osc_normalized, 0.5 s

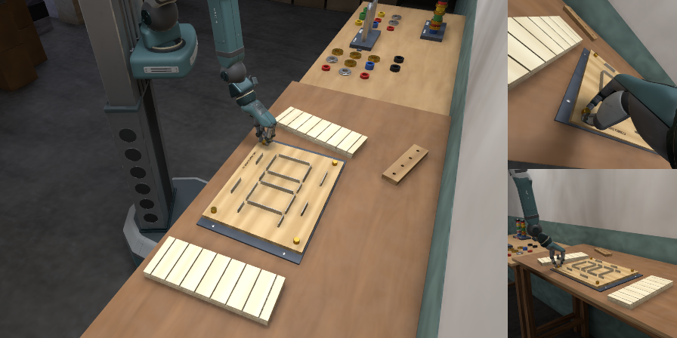R 390 -287 34, 0 0 -100, 73 -68 0, 3, tips 15 33 124, 16 58 126, 6 45 63. Base. Camera 336 -1250 769, 2 75 -66, 100 -2 0

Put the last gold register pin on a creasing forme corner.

[0.003, 0.000, 0.002, 0.000, 0.000, 0.000, 0.77, -0.005, -0.131, 0.035, -0.019, 0.134, 0.042, 0.000, 0.000, 0.000, 0.000, 0.000, 0.000]
